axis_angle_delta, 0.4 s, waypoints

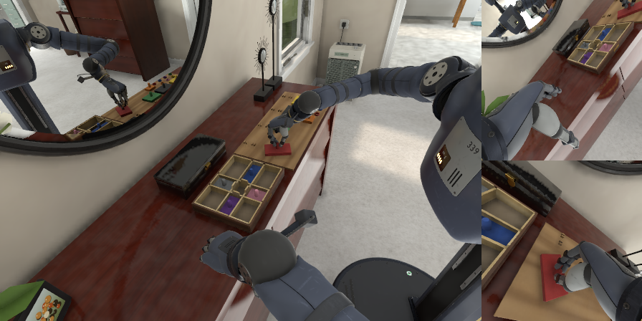R 503 -353 828, 0 0 -100, 90 -43 0, 7, tips 15 36 124, 24 57 126, 6 57 125, -10 40 61, -21 40 54. L 539 226 951, 0 0 -100, -77 64 0, 96, tips 15 12 123, 21 -106 124, 4 -106 125, -13 -107 122, -28 -104 102. Base. Camera 443 475 1461, 19 -73 -65, -98 -18 -9

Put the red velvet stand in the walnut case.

right position: 0.0 0.1 1.9; rotation: 0.04 0.10 0.99 0.5; gripper: 0.0; thumb: 0.1 0.9 -0.3; index: -0.1 -0.5 -0.2; middle: 0.0 -0.3 -0.2; ring: 0.0 0.1 -0.3; little: 0.0 0.1 -0.3
base: 0.0 0.0 0.0
